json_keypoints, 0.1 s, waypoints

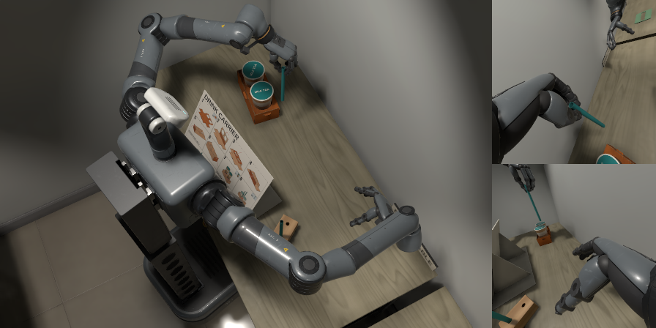R 451 -420 218, -41 59 -70, 83 56 -1, 96, tips 17 -13 122, 29 104 124, 6 107 125, -18 107 121. L 544 50 385, 0 -7 -100, -57 82 -5, 3, tips 17 -36 123, 25 -59 125, 6 -53 124, -13 -51 120. Base. Camera -148 -685 1792, 24 35 -90, 77 -64 -4
{"right": {"points": [499.4, -491.2, 301.9, 402.6, -452.8, 218.7, 498.7, -387.9, 217.7], "thumb": [16.8, -13.2, 121.6], "index": [28.9, 104.4, 124.1], "middle": [5.6, 106.7, 124.6], "ring": [-18.0, 107.3, 120.9]}, "left": {"points": [544.4, 58.0, 504.2, 537.7, 59.4, 383.9, 550.7, 40.6, 385.1], "thumb": [16.8, -36.3, 123.3], "index": [24.5, -58.5, 124.6], "middle": [5.6, -52.8, 123.6], "ring": [-13.0, -51.4, 120.5]}, "base": [0.0, 0.0, 0.000]}

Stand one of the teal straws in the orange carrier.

{"right": {"points": [499.5, -491.2, 301.4, 402.6, -452.9, 218.2, 498.8, -388.0, 217.1], "thumb": [16.9, -13.3, 121.6], "index": [29.2, 105.9, 123.1], "middle": [5.6, 106.8, 124.5], "ring": [-17.9, 107.2, 120.9]}, "left": {"points": [589.4, 145.6, 494.1, 582.3, 147.7, 373.9, 594.3, 131.7, 374.6], "thumb": [19.2, -43.3, 121.3], "index": [23.6, -51.4, 122.0], "middle": [5.6, -52.7, 123.6], "ring": [-13.0, -51.8, 120.5]}}
